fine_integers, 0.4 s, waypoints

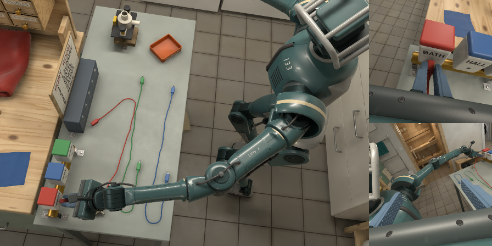R 302 -81 1305, -14 98 -17, 98 11 -17, 110. L 644 663 982, 76 16 -63, 20 -98 -1, 13. Base. Camera 320 807 2098, 5 -43 -90, -95 -31 9
30166,-8130,130478,-13126,-12726,-9056,11000,64415,66335,98176,-27424,-2797,-13001,1281,0,0,0

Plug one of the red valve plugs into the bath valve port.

30334,-8057,130434,-13136,-12717,-9038,11000,64759,66440,98225,-27244,-2863,-13214,0,22,13,-5
